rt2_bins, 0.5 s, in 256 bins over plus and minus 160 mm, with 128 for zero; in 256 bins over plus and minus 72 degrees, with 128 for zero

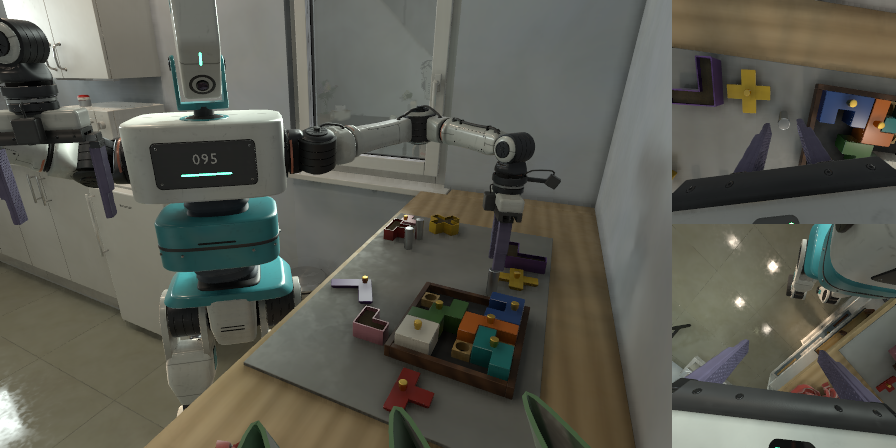R 285 -215 304, 0 0 -100, 0 100 0, 128. L 234 629 101, 0 0 -100, 92 -38 0, 48. Base. Camera 983 119 537, -91 16 -38, 18 98 -1

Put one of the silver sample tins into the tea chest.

0 128 128 128 128 128 128 0 128 128 104 128 128 128 160 128 128 128
